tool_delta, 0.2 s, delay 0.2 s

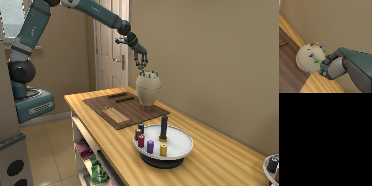R 14 196 1074, 7 99 -10, 79 1 61, 4, tips 15 36 124, 24 54 125, 6 55 124. Camera 1308, 1 32 95, 100 -3 0

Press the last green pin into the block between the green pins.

R471573487500500502496t501509497i499496499m500497498
